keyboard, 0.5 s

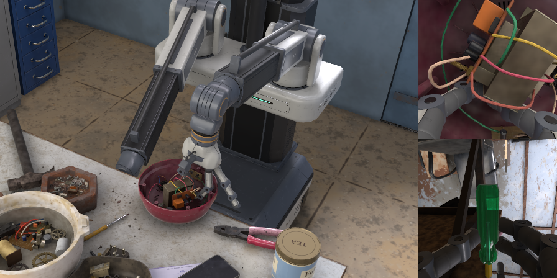R 20 1086 1078, 77 -2 -63, 63 0 77, 14, tips 0 -15 144, 12 17 147, -12 15 146. L 29 949 1073, -6 100 -1, -82 -4 56, 43, tips 0 7 142, 12 -5 144, -12 -102 130. Camera 1753, 4 60 80, 100 -6 0

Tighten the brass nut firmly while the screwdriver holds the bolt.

R> q1 x14 L> x14 thumb 0 -5 -2 index 0 -6 2
